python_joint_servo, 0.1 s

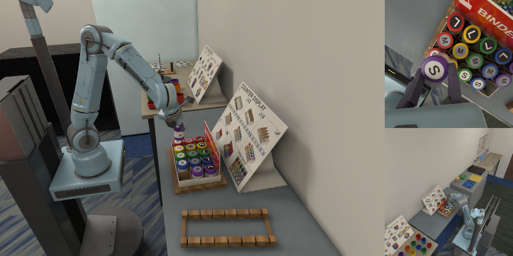R joints -23 17 -56 119 31 65 56, 472 -98 160, 30 30 -91, 71 -70 1, 41. Torso joints 410. Base. Camera 388 -971 694, 12 84 -52, 98 -17 -4
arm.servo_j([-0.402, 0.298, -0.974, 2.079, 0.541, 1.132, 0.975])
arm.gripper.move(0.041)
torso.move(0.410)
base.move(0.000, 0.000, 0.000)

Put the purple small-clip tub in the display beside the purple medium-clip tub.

arm.servo_j([-0.233, 0.357, -0.947, 2.015, 0.520, 1.233, 0.835])
arm.gripper.move(0.032)
